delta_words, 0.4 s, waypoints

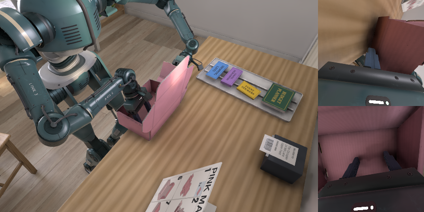R -57 727 583, 32 94 -15, -43 0 -90, 69. L 61 712 775, -48 47 -74, -26 -88 -39, 0. Base. Camera 744, 0 75 66, 100 0 0

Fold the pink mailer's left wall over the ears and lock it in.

R down 13 near 4 tipaway 0 open 1 L left 8 up 26 near 33 tipaway 0 open 19 B500500500
